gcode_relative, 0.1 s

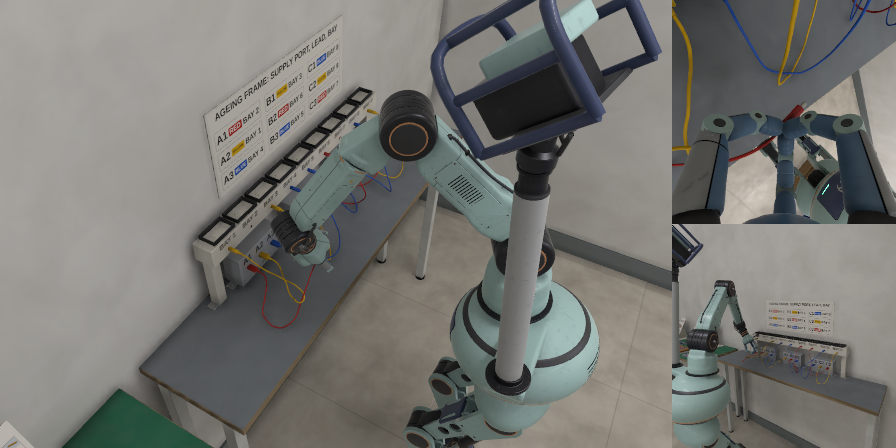R 426 79 116, 6 -53 -84, -83 -50 25, 1, tips 0 -9 132, 6 3 129, -7 6 133. Base. Camera -101 924 1178, 36 -63 -69, -87 -49 0

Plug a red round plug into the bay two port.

G91 G1 X7.8 Y3.3 Z14.9 A-0.8 B-0.4 C6.3 S0.0
M100 (thumb) 0.0 2.0 -1.8
M100 (index) -2.1 -1.1 -1.8
M100 (middle) 2.0 -1.0 -2.8
